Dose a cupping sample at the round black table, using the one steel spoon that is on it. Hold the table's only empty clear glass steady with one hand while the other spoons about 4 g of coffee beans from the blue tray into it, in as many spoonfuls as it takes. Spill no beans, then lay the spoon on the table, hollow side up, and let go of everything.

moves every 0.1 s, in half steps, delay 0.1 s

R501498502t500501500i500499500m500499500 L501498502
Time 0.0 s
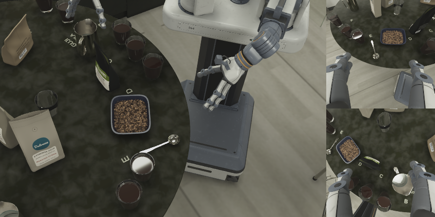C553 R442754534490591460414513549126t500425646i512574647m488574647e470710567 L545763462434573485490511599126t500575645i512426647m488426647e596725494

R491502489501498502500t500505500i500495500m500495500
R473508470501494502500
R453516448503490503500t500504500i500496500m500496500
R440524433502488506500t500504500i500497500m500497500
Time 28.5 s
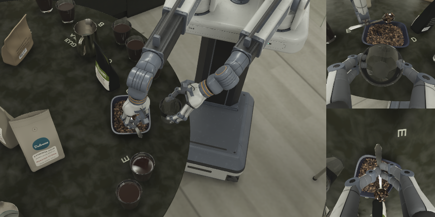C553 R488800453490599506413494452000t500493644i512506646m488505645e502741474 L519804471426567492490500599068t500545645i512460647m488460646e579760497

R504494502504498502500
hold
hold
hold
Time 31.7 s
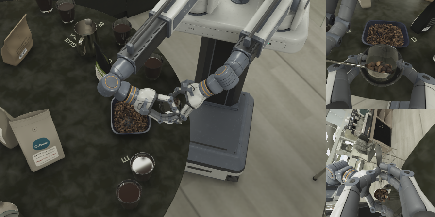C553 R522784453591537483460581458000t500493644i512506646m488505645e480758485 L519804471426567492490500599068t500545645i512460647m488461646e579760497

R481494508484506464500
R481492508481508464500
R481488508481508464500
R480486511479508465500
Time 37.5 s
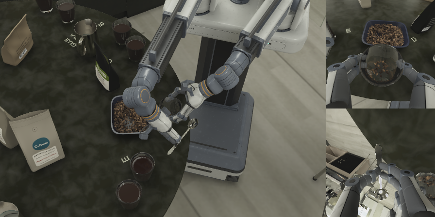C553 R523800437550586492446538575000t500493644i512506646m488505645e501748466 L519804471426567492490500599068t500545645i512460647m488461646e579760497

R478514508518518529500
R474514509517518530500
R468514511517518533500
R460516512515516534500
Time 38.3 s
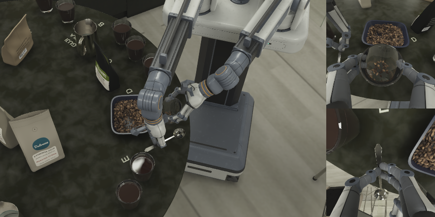C553 R507809438508600502457502590000t500493644i512506646m488505645e508749462 L519804471426567492490500599068t500545645i512460646m488461646e579760497

R490534498501502507500
R501524502
R503514503
hold
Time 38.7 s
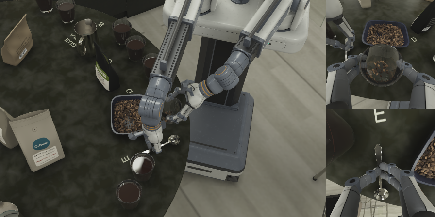C553 R505815438505600502458500591000t500493644i512506646m488505645e508753461 L519804471426567492490500599068t500546645i512460646m488461646e579760497

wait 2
Rt500520488i500484491m500486492 L501496502t500488500i500510499m500509499
R501496502t500507495i500496496m500498497 L503494500t500499500i500500501m500500501
R500486503t500491500i500510500m500511501 L504494502t500501500i500499500m500498500
R500472503t500485502i500515501m500516502 L507492502t500502500i500498500m500497500
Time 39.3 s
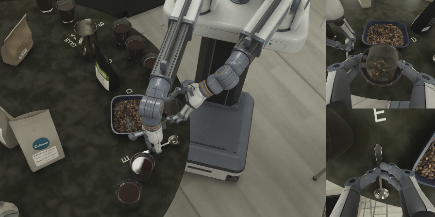C553 R505815438505600502458500591000t500493643i512506645m488506645e509753461 L519804471426567492490500599071t500547646i512459647m488459647e579760497

R503448503499494498500t500483503i500516502m500516502 L508490504t500504500i500497500m500497500
R507428505496486498500t500491501i500509501m500509501 L508488504t500508500i500491500m500490500
R510426512493476495500t500497500m500503500 L511488504t500517500i500480499m500483500
R509436521492466494500 L511488504t500516500i500478499m500479499
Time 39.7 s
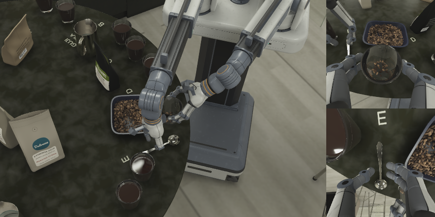C553 R506804438506600501452502588026t500478645i512521647m488521647e508746462 L520802471426567492490500599083t500553646i512452647m488453647e580759497

R507452525492460494500 L513486503i500485500m500485500
R506462526492460494500 L513484503t500506500
R504470527491460495500 L513482503i500499500m500497500
R504474527491460495500 L514480504t500501500
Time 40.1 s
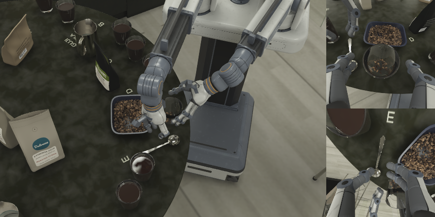C553 R507795443511599498431509572026t500478645i512521647m488521646e508738468 L523800472426567492490500599116t500568646i512434647m488434647e582757498

R506480529492460496500 L515478503t500499500
R506482526492460496500 L517476502
R504482527490460498500 L517476502
R504484527489460496500 L517474505
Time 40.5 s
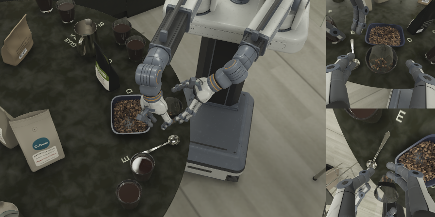C553 R508791449515599494413516546026t500478645i512521647m488521646e507734476 L526795472426567492490500599116t500567646i512434647m488434647e585753498

R506486529489460496500 L515472506
R506486529489460499500 L515472506
R507486528489460499500 L517470505
R506486526489460499500 L515466503
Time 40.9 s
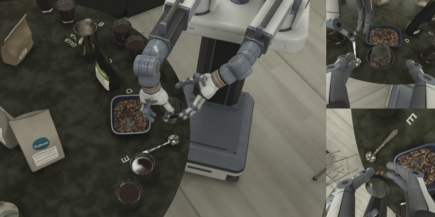C553 R509789453518598492404519522026t500478645i512521647m488521646e506733482 L529791472426567492490500599116t500567646i512434647m488434647e587750499

R506488526489460499500 L517466502
R504488527487462500500 L517464499
R507488528486462499500 L519462495499500498500
R507488528486460499500 L519460492
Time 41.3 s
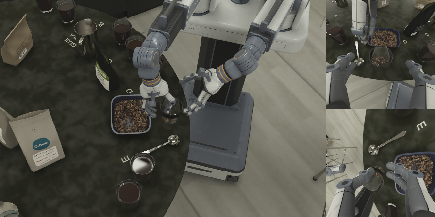C553 R510787458521597489402520494026t500478645i512521647m488521646e506732488 L532784472426567492490500599116t500567646i512434647m488434647e589745499

R507490528487460500500 L518462490497500497500
R506490526486462501500 L520462489496500498500
R507490525486462501500 L520464489495500497500
R509488526486462501500 L520464486496500495500
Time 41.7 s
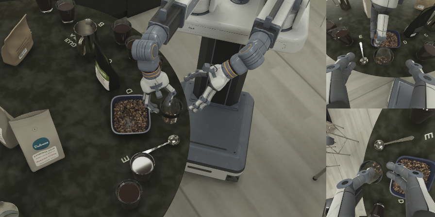C553 R511786463525596485408518466026t500478645i512521647m488521646e506732495 L536777470427568490490503599116t500567646i512434647m488434647e592739498

R509488526486462501500 L520464486496500495500
R509490526484462503500 L521464485496500495500
R507490525484462503500 L521466485495500494500
R509490526484462503500 L523468484495500494500
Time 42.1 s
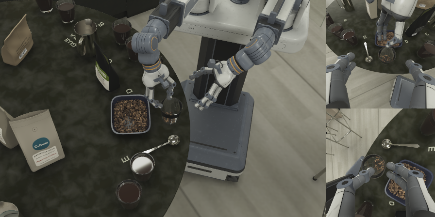C553 R513784468527595482420512441026t500478645i512521647m488521646e506731501 L540770467430570489490506599116t500567646i512434647m488434647e594733497

R507490525484462503500 L523468484493500495500
R509492524485464504500 L523468487495500494500
R506492521487470503500 L518472490496498495500
R507494518490476503500 L515478493497498497500
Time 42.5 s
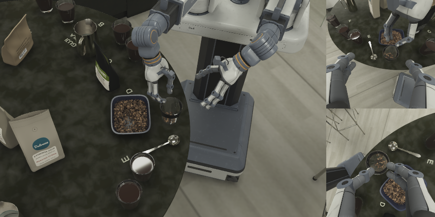C553 R514783473530593480437503422026t500478645i512521647m488521646e506731507 L544764463433573486490510599116t500567646i512434647m488434647e595727495

R503494510 L509486495
L504494499499500498500
R501498502499500498500
R501498502
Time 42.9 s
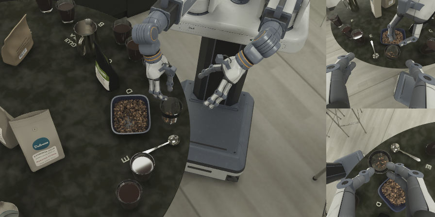C553 R515782474531593479444500417026t500478645i512521647m488521646e506731510 L546763462434573485489511599116t500567646i512434647m488434647e596724494

R500498503500500500500
R500504503t500491500i500509500m500509500
R498520504t500483500i500517500m500517500
R498532504t500476500i500524500m500524500
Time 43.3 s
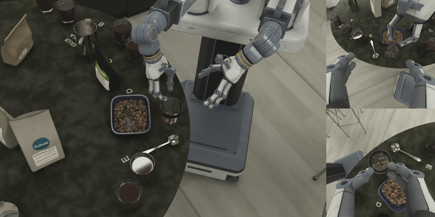C553 R515783474531593479444500417035t500473645i512525647m488525647e506731510 L546763462434573485489511599116t500567646i512434647m488434647e596724494

R501536502t500474500i500527500m500527500
R504526499t500472500i500528500m500528500
R504512499t500479500i500522500m500522500
Ri500513499m500513499
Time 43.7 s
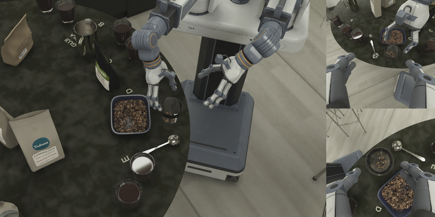C553 R515789474531593479444500417099t500441646i512557647m488557647e506736510 L546763462434573485489511599116t500567646i512434647m488434647e596724494

Rt500495499
R501498502
Rm500501500
Rt500502500i500498500m500498500
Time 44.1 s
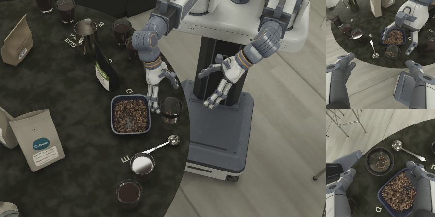C553 R515789474531593479444500417115t500434645i512566647m488565647e507737510 L546763462434573485489511599116t500567646i512434647m488434647e596724494

R506506498t500507500i500495500m500495500
R513518494t500506500i500495500
R518534490i500495500m500495500
R520544489
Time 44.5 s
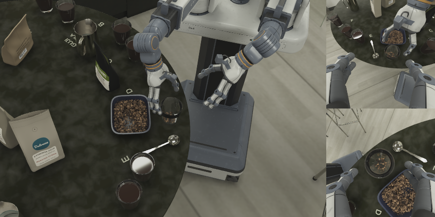C553 R516792473531593479444500417104t500439645i512561647m488561647e507738510 L546763462434573485489511599116t500567646i512434647m488434647e596724494

R518544490t500501500
R515538493t500502501i500496501m500496501
R512530496t500499500i500499500m500499500
R509522495t500503501i500497501m500497501
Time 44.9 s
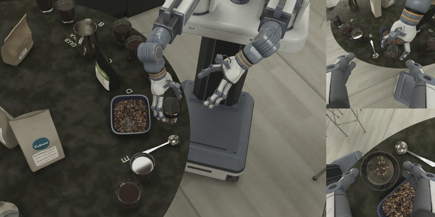C553 R520801471531593479444500417100t500441646i512558647m488558647e510745508 L546763462434573485489511599116t500567646i512434647m488434647e596724494

R506512498t500500499i500501500m500501500
R503504500
hold
hold
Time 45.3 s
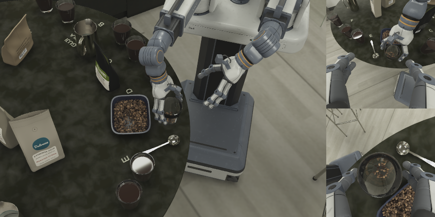C553 R520804471531593479444500417100t500441645i512558647m488558647e511748507 L546763462434573485489511599116t500567646i512434647m488434647e596724494

Rt500502501i500500499m500500499
Rt500511501i500491500m500491500
Rt500512501i500489500m500489500
Rt500510500i500488500m500488500
Ri500489500m500489500
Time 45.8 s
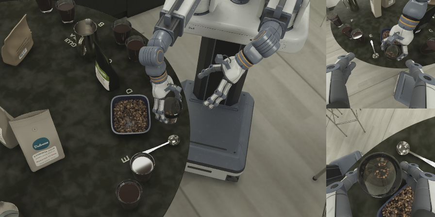C553 R520804471531593479444500417082t500451646i512550647m488550647e511748507 L546763462434573485489511599116t500567646i512434647m488434647e596724494

Rt500503500i500495500m500495500
Rt500504500i500495500m500495500
Rt500498500
Rt500508500i500490499m500490499
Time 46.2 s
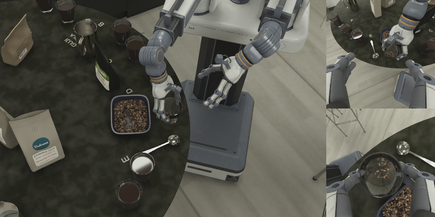C553 R520804471531593479444500417071t500454646i512542647m488542647e511748508 L546763462434573485489511599116t500567646i512434647m488434647e596724494

Rt500520497i500483497m500482497
Rt500527496i500480497m500479497
Rt500524496i500482497m500480497
Rt500526496i500477496m500475496
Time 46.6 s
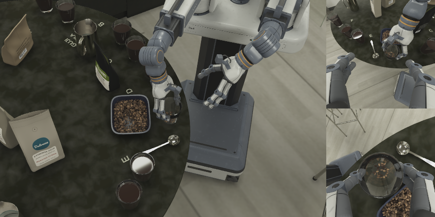C553 R520804471531593479444500417066t500456645i512539646m488540647e511748508 L546763462434573485489511599116t500567646i512434647m488434647e596724494

Rt500522497i500479497m500478497
Rt500519497i500482497m500480497
Rt500516498i500484498m500482497
R501494502t500514499i500486498m500484498
R501488502t500513499m500485498
R496478501i500487498
R479460499499502498500t500514499
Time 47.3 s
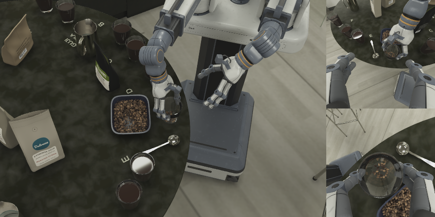C553 R520803471531593479444500417067t500456645i512539647m488540647e511747508 L546763462434573485489511599116t500567646i512434647m488434647e596724494

R458444496497506497500t500515499i500486498
R436434482495518494500
R420436472495528494500
R405448469495536494500
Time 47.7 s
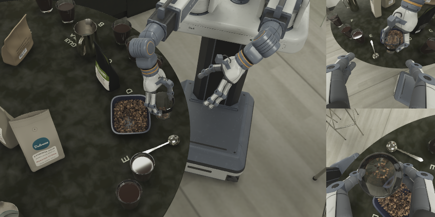C553 R511792468532591474438500422067t500456645i512539647m488540647e504740507 L546763462434573485489511599116t500567646i512434647m488434647e596724494

R396462477497540497500
R389478485500542497500
R389486490502542499500
R387494494503540500500
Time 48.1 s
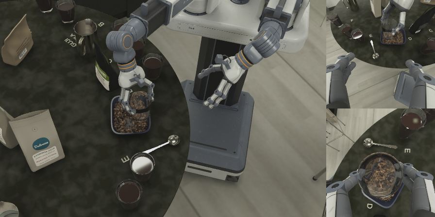C553 R490786463526590465419501441067t500456645i512539647m488540647e490735505 L546763462434573485489511599116t500567646i512434647m488434647e596724494

R386498500501540502500
R386502505501540502500
R388504511504540502500
R389506516504538502500
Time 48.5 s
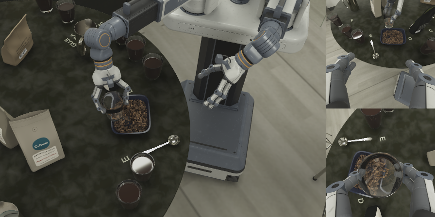C553 R467786462516591461406502466067t500456645i512539647m488540647e475734506 L545763462434573485489511599116t500567646i512434647m488434647e596724494

R390508520504538502500
R390510523503536503500
R391512527503536503500
R392514529501536502500
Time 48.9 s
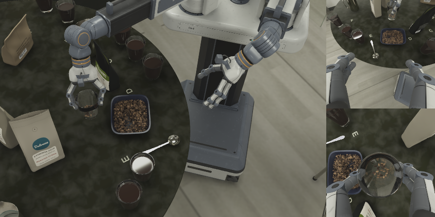C553 R444789466505592461400502491067t500456645i512539647m488540647e460735508 L545763462434573485489511599116t500567646i512434647m488434647e596724494

R393516533501534502500
R396520533503532503500
R400524535503528503500
R409528531501524502500
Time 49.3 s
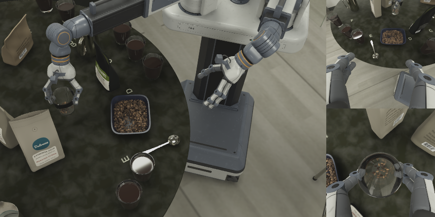C553 R422793472495592462401501514067t500456645i512539647m488540647e446739511 L545763462434573485489511599116t500567646i512434647m488434647e596724494

R425532525501518502500
R450532515
R472528507
R490518500 L503496500
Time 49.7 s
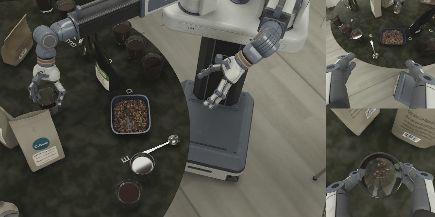C553 R407801476491593463403500524067t500456645i512539647m488540647e433745514 L545763462434573485489511599116t500567646i512434647m488434647e596724494

R500510500
R504502502
hold
hold
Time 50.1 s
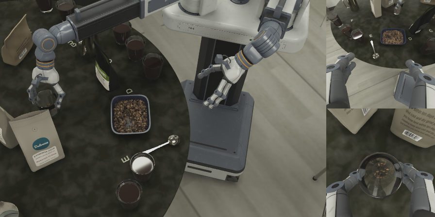C553 R407803476491593463403500524067t500456645i512539647m488540647e433747514 L545763462434573485489511599116t500567646i512434647m488434647e596724494

R503494500
hold
hold
hold
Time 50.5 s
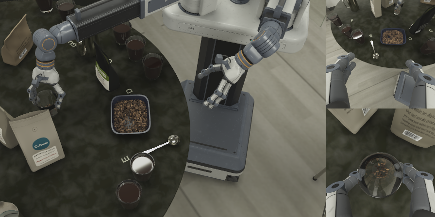C553 R407803476491593463403500524067t500456645i512539647m488540647e433747514 L545763462434573485489511599116t500567646i512434647m488434647e596724494

R503492500
hold
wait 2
R503496503
R503500503
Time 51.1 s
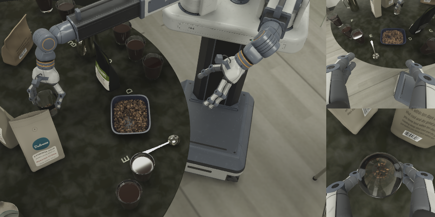C553 R407803476491593463403500524067t500456645i512539647m488540647e433747513 L545763462434573485489511599116t500567646i512434647m488434647e596724494

R503506503
R501508502
R501494502
R501494502
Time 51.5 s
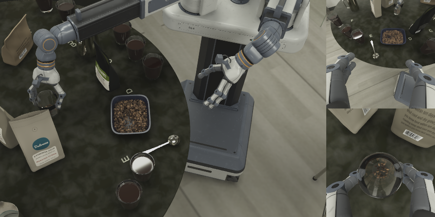C553 R407803476491593463403500524067t500456645i512539647m488540647e433748514 L546762462434573485489511599116t500567646i512434647m488434647e596724494

hold
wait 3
R501498502
R501502502
hold
